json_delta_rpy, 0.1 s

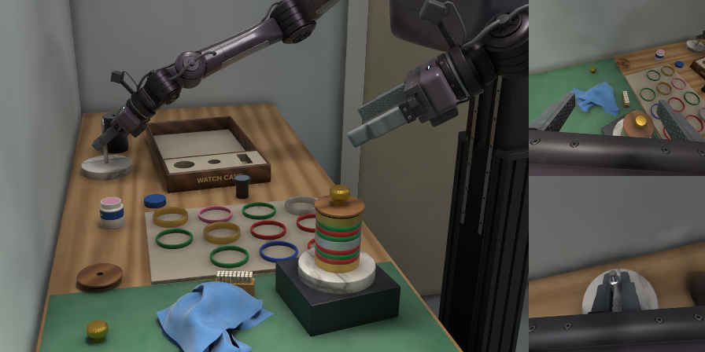R 675 -472 71, 71 -29 -65, -38 -93 0, 10. L 458 332 323, 67 -51 -54, -61 -79 -1, 110. Base. Camera 922 1054 587, -37 -85 -37, -91 40 0

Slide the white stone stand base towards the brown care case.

{"right": {"position": {"x": -0.9, "y": 5.7, "z": 2.8}, "grip": 0.06}, "left": {"position": {"x": 0.2, "y": -0.4, "z": 0.0}}}
